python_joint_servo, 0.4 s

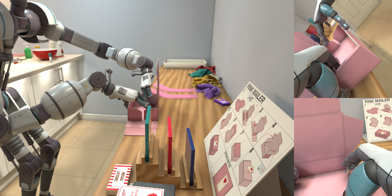R joints 44 31 -38 115 10 -63 82, 714 -38 67, 27 54 -80, 93 -35 8, 110, tips 21 -8 153, 31 122 156, 5 124 154. L joints 75 48 -65 92 93 -46 -68, 757 161 31, 34 -9 -94, -3 99 -10, 21, tips 21 -38 153, 30 -81 155, 6 -78 154. Torso joints 479. Base. Camera 936 -1097 476, -15 94 -32, 99 16 -1
right.servo_j([0.774, 0.532, -0.672, 2.013, 0.182, -1.105, 1.429])
right.gripper.move(0.110)
right.move_thumb(0.021, -0.008, 0.153)
right.move_index(0.031, 0.122, 0.156)
right.move_middle(0.005, 0.124, 0.154)
left.servo_j([1.302, 0.845, -1.138, 1.606, 1.630, -0.798, -1.182])
left.gripper.move(0.021)
left.move_thumb(0.021, -0.038, 0.153)
left.move_index(0.030, -0.081, 0.155)
left.move_middle(0.006, -0.078, 0.154)
torso.move(0.479)
base.move(0.000, 0.000, 0.000)

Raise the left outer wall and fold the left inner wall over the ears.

right.servo_j([0.772, 0.529, -0.672, 2.009, 0.176, -1.104, 1.432])
right.gripper.move(0.107)
right.move_thumb(0.022, -0.005, 0.153)
right.move_index(0.030, 0.123, 0.155)
right.move_middle(0.006, 0.122, 0.154)
left.servo_j([1.258, 0.850, -1.086, 1.576, 1.750, -0.797, -1.311])
left.gripper.move(0.005)
left.move_thumb(0.023, -0.053, 0.148)
left.move_index(0.030, -0.068, 0.151)
left.move_middle(0.006, -0.073, 0.152)
